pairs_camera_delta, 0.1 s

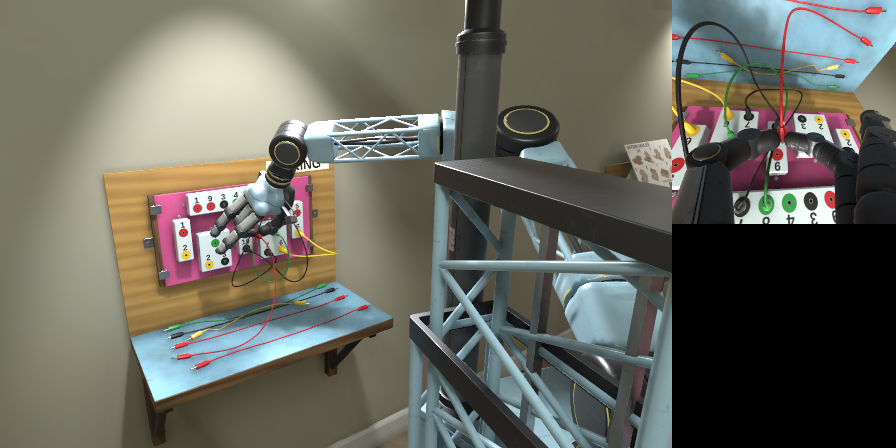R -200 25 1136, -37 71 60, -78 11 -62, 4, tips 0 -16 159, 30 106 172, 0 11 161, -30 95 176. Base. Camera 1342, -1 -96 -29

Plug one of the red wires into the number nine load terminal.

position x=-6 y=-3 z=+10 rotation rx=+0.4 ry=+0.1 rz=+0.3 grip=-4 thumb thumb_x=+0 thumb_y=+14 thumb_z=-10 index index_x=+0 index_y=+0 index_z=+0 middle middle_x=+0 middle_y=-21 middle_z=-14 ring ring_x=+0 ring_y=-1 ring_z=+1 | base forward=+0 left=+0 turn_left=+0.0
